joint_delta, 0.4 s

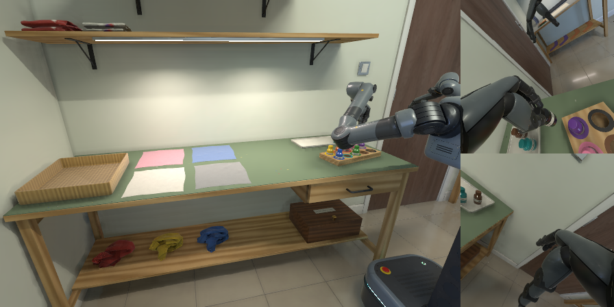R joints 29 61 -8 133 55 -100 48, 520 -249 205, 0 0 -100, 100 0 0, 96, tips 17 -13 122, 29 106 123, 6 107 125, -18 107 121. L joints 47 42 -22 113 76 -89 -7, 558 80 174, 1 -1 -100, -41 91 -1, 13, tips 16 -31 123, 25 -59 124, 6 -62 124, -14 -42 57. Torso joints 531. Base. Camera -601 1061 489, 92 -16 -36, -17 -98 -2

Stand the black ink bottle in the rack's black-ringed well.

R500500500500500500500500 L409532544663561474514487t502484495i499507498m500509497r500501500
